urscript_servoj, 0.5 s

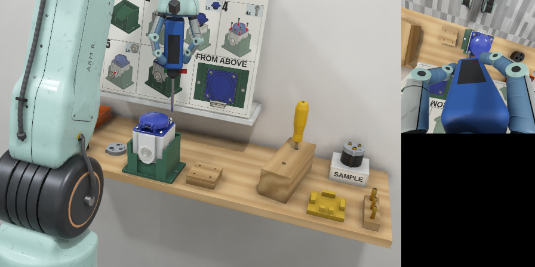R joints 0 7 83 -1 86 -75, 430 -9 287, -11 -2 -99, 25 97 -5, 42, tips 0 -25 145, 38 6 147, -12 20 143. Torso joints 205. Base. Camera -474 -350 591, 85 26 -46, 32 -95 6
servoj([0.0075, 0.1265, 1.4550, -0.0222, 1.4926, -1.3162])
rq_move(179)
set_thumb([0.000, -0.025, 0.145])
set_index([0.038, 0.006, 0.147])
set_middle([-0.012, 0.020, 0.143])
set_torso([0.205])
set_base([0.000, 0.000, 0.0000])

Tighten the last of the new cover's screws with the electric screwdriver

servoj([0.0073, 0.1332, 1.4856, -0.0170, 1.4612, -1.3170])
rq_move(206)
set_thumb([-0.001, -0.002, 0.134])
set_index([-0.003, -0.011, 0.126])
set_middle([0.011, 0.003, 0.127])
